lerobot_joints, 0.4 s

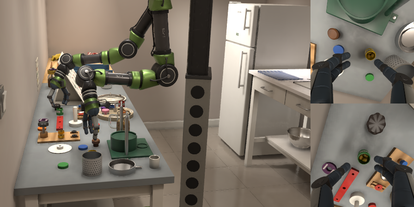R joints -6 24 58 35 -59 118, 641 -111 68, 0 0 -100, -57 -82 0, 56, tips 0 -37 145, 12 36 147, -12 36 146. L joints 25 -14 110 -39 -102 -86, 303 396 103, 0 -1 -100, -58 81 -1, 56, tips 0 37 145, 12 -36 147, -12 -36 147. Torso joints 811. Base. Camera -129 1826 665, 12 -95 -28, -99 -13 3
{"right_j1.pos": -5.7, "right_j2.pos": 24.2, "right_j3.pos": 58.1, "right_j4.pos": 34.7, "right_j5.pos": -59.1, "right_j6.pos": 118.1, "right_grip.pos": 44, "right_thumb_x.pos": 0.0, "right_thumb_y.pos": -37.2, "right_thumb_z.pos": 145.0, "right_index_x.pos": 11.5, "right_index_y.pos": 35.7, "right_index_z.pos": 146.5, "right_middle_x.pos": -11.5, "right_middle_y.pos": 35.9, "right_middle_z.pos": 146.5, "left_j1.pos": 24.6, "left_j2.pos": -14.3, "left_j3.pos": 110.3, "left_j4.pos": -39.5, "left_j5.pos": -101.8, "left_j6.pos": -85.7, "left_grip.pos": 44, "left_thumb_x.pos": 0.0, "left_thumb_y.pos": 37.0, "left_thumb_z.pos": 145.2, "left_index_x.pos": 11.5, "left_index_y.pos": -35.9, "left_index_z.pos": 146.7, "left_middle_x.pos": -11.5, "left_middle_y.pos": -35.6, "left_middle_z.pos": 146.7, "t1.pos": 810.6, "forward.pos": 0.0, "left.pos": 0.0, "turn_left.pos": 0.0}

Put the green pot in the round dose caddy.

{"right_j1.pos": -5.7, "right_j2.pos": 24.1, "right_j3.pos": 58.2, "right_j4.pos": 34.6, "right_j5.pos": -59.2, "right_j6.pos": 118.2, "right_grip.pos": 45, "right_thumb_x.pos": 0.0, "right_thumb_y.pos": -37.4, "right_thumb_z.pos": 145.1, "right_index_x.pos": 11.5, "right_index_y.pos": 35.4, "right_index_z.pos": 146.6, "right_middle_x.pos": -11.5, "right_middle_y.pos": 35.6, "right_middle_z.pos": 146.5, "left_j1.pos": 31.0, "left_j2.pos": -11.3, "left_j3.pos": 101.7, "left_j4.pos": -39.1, "left_j5.pos": -99.7, "left_j6.pos": -79.0, "left_grip.pos": 45, "left_thumb_x.pos": 0.0, "left_thumb_y.pos": 37.3, "left_thumb_z.pos": 145.3, "left_index_x.pos": 11.5, "left_index_y.pos": -36.3, "left_index_z.pos": 146.7, "left_middle_x.pos": -11.5, "left_middle_y.pos": -36.4, "left_middle_z.pos": 146.7, "t1.pos": 810.6, "forward.pos": 0.0, "left.pos": 0.0, "turn_left.pos": 0.0}
